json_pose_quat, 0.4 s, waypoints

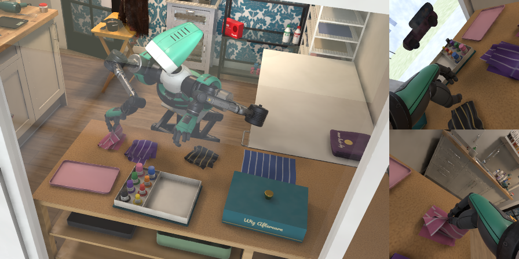R 576 -19 886, 5 -14 -99, 35 -93 15, 0, tips 14 39 126, 23 49 125, 4 49 126, -10 43 56, -22 42 51. L 465 325 929, -1 -1 -100, -100 -7 1, 34, tips 15 -23 125, 24 -71 125, 6 -71 125, -10 -40 66, -22 -39 59. Base. Camera 1556 1143 1993, -67 -46 -59, -60 79 7
{"right": {"position": [0.576, -0.019, 0.886], "rotation": [0.072, 0.982, 0.177, 0.012], "gripper": 0.000, "thumb": [0.014, 0.039, 0.126], "index": [0.023, 0.049, 0.125], "middle": [0.004, 0.049, 0.126], "ring": [-0.010, 0.043, 0.056], "little": [-0.022, 0.042, 0.051]}, "left": {"position": [0.465, 0.325, 0.929], "rotation": [0.007, 0.733, -0.680, 0.001], "gripper": 0.034, "thumb": [0.015, -0.023, 0.125], "index": [0.024, -0.071, 0.125], "middle": [0.006, -0.071, 0.125], "ring": [-0.010, -0.040, 0.066], "little": [-0.022, -0.039, 0.059]}, "base": [0.000, 0.000, 0.000]}

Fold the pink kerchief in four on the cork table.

{"right": {"position": [0.577, -0.030, 0.875], "rotation": [0.115, 0.978, 0.172, 0.017], "thumb": [0.018, 0.064, 0.115], "index": [0.020, 0.037, 0.120], "middle": [0.005, 0.037, 0.119], "ring": [-0.010, 0.042, 0.056], "little": [-0.021, 0.042, 0.051]}, "left": {"position": [0.466, 0.325, 0.929], "little": [-0.021, -0.039, 0.059]}, "base": [0.000, 0.000, -0.001]}
